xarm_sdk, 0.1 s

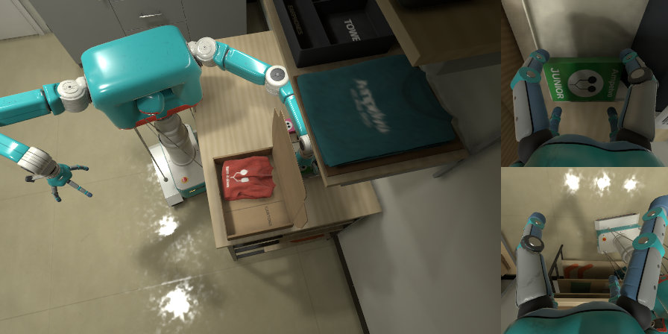R 338 -400 168, -1 0 -100, -58 82 0, 126, tips 0 -73 123, 95 0 109, 0 73 123, -96 0 109. L 583 477 45, -1 0 -100, -55 83 1, 122, tips 0 68 123, 68 0 123, 0 -67 123, -68 0 123. Base. Camera 964 64 1226, -36 16 -92, 40 91 0
right.set_servo_cartesian([337.9, -399.8, 167.6, 179.8, -0.5, -144.8])
right.set_gripper_position(850)
right.move_thumb(0.0, -73.1, 123.1)
right.move_index(95.3, 0.0, 109.5)
right.move_middle(0.0, 72.6, 123.0)
right.move_ring(-95.6, 0.0, 109.2)
left.set_servo_cartesian([583.0, 477.4, 45.1, 179.6, -0.4, -146.5])
left.set_gripper_position(823)
left.move_thumb(0.0, 68.0, 123.3)
left.move_index(67.6, 0.0, 123.2)
left.move_middle(0.0, -67.5, 123.2)
left.move_ring(-67.8, 0.0, 123.1)
base.move(0.0, 0.0, 0.0)

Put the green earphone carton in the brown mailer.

right.set_servo_cartesian([337.8, -399.8, 167.7, 179.8, -0.4, -144.8])
right.move_thumb(0.0, -72.5, 122.9)
right.move_index(96.6, 0.0, 108.7)
right.move_middle(0.0, 72.9, 123.6)
right.move_ring(-97.0, 0.0, 108.2)
left.set_servo_cartesian([583.2, 476.4, 35.7, 179.6, -0.4, -146.2])
left.move_thumb(0.0, 67.9, 123.4)
left.move_index(67.3, 0.0, 122.7)
left.move_middle(0.0, -67.6, 123.1)
left.move_ring(-67.9, 0.0, 123.0)
